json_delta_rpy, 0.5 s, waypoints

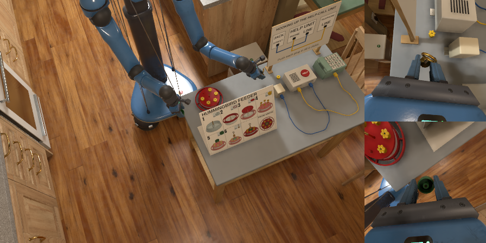R 566 17 119, 11 25 -96, 92 -40 0, 43. L 496 561 65, 7 62 -78, 99 -11 0, 27. Base. Camera 1340 -151 1690, -41 9 -91, 35 93 -7

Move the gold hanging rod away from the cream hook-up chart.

{"right": {"position": {"x": -0.2, "y": -0.3, "z": 0.1}, "grip": 0.35}, "left": {"position": {"x": 7.1, "y": -77.7, "z": -19.1}, "rotation": {"roll": 0.0, "pitch": 0.1, "yaw": 0.0}, "grip": 0.00}, "base": {"forward": 0.0, "left": 0.1, "turn_left": 0.0}}
